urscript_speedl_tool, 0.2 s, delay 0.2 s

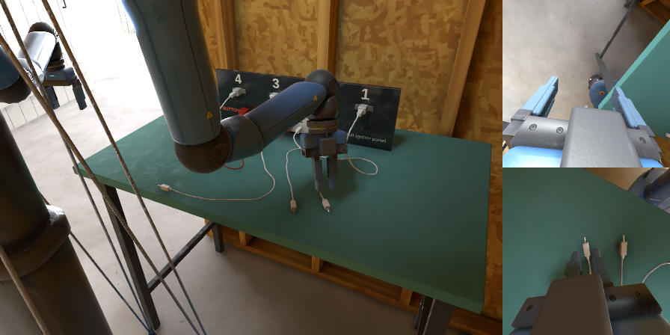R 139 489 688, 3 94 -34, -99 -1 -11, 22. L -637 415 1123, 0 100 0, 98 0 -21, 94. Base. Camera 546, -4 53 85, 100 7 0

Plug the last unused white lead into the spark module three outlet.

speedl(in_tool([0.000, 0.000, 0.000, 0.00, 0.00, 0.00]), a=5) # right
rq_move(196) # right
speedl(in_tool([0.000, 0.000, 0.000, 0.00, 0.00, 0.00]), a=5) # left
rq_move(0) # left
set_base([0.000, 0.000, 0.00])
